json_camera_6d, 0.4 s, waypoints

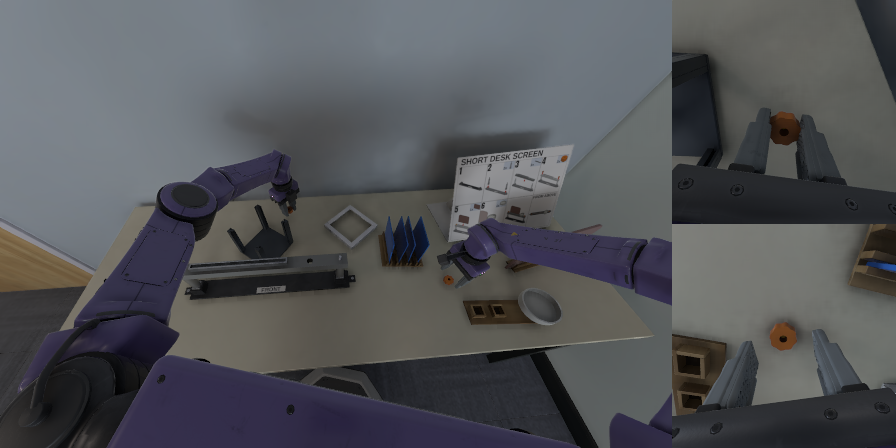R 365 159 710, 0 61 79, -39 -73 56, 56. L -179 -55 866, 0 61 79, 64 -61 47, 28. Base. Camera 707, 0 -61 -79
{"right": {"position": [0.365, 0.159, 0.710], "rotation": [-0.921, 0.307, -0.239, -0.389, -0.730, 0.563], "gripper": 0.056}, "left": {"position": [-0.179, -0.055, 0.866], "rotation": [-0.765, -0.511, 0.392, 0.644, -0.607, 0.465], "gripper": 0.028}, "base": [0.000, 0.000, 0.000]}

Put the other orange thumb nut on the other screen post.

{"right": {"position": [0.365, 0.180, 0.735], "rotation": [-0.921, 0.306, -0.239, -0.388, -0.730, 0.563], "gripper": 0.056}, "left": {"position": [-0.179, -0.055, 0.866], "rotation": [-0.772, -0.502, 0.390, 0.636, -0.610, 0.474], "gripper": 0.018}, "base": [0.000, 0.000, -0.001]}
